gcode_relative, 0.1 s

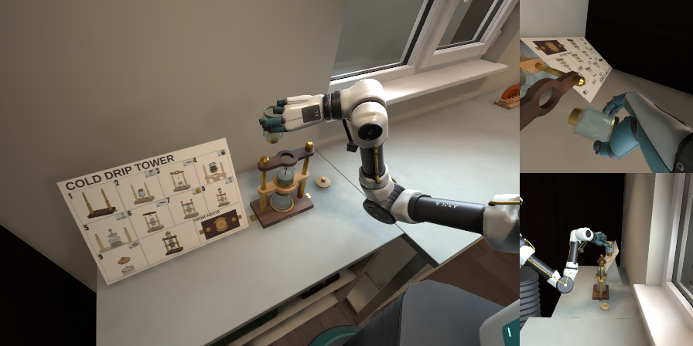R 582 -304 338, 83 -40 -40, 44 90 1, 52, tips 14 13 124, 23 80 125, 6 80 125, -10 42 56, -22 42 51. Base. Camera 369 200 662, 33 -64 -69, -89 -46 1

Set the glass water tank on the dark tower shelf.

G91 G1 X-12.0 Y3.2 Z-0.3 A0.0 B0.1 C-3.3 S37.2
